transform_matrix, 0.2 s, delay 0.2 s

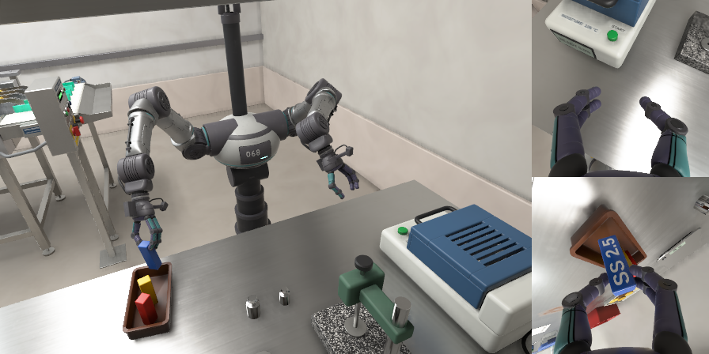R 436 -375 106, 61 -10 -78, 59 72 37, 20, tips 0 -16 96, 8 15 97, -8 17 97. L 491 97 139, 59 24 -77, 38 -93 0, 40, tips 0 26 96, 8 -25 97, -8 -25 97. Camera 1044 -317 593, -80 30 -52, 38 92 -6
right matrix: -0.527 0.588 0.613 0.436 0.687 0.720 -0.100 -0.375 -0.500 0.368 -0.784 0.106; gripper: 0.020; thumb: 0.000 -0.016 0.096; index: 0.008 0.015 0.097; middle: -0.008 0.017 0.097
left matrix: 0.714 0.376 0.590 0.491 0.287 -0.927 0.243 0.097 0.638 -0.004 -0.770 0.139; gripper: 0.040; thumb: 0.000 0.026 0.096; index: 0.008 -0.025 0.097; middle: -0.008 -0.025 0.097

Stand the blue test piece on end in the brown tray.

right matrix: -0.544 0.559 0.626 0.439 0.636 0.762 -0.127 -0.382 -0.548 0.328 -0.770 0.102; gripper: 0.005; thumb: 0.000 -0.001 0.090; index: 0.008 0.004 0.093; middle: -0.008 0.004 0.093
left index: 0.008 -0.026 0.097; middle: -0.008 -0.025 0.096
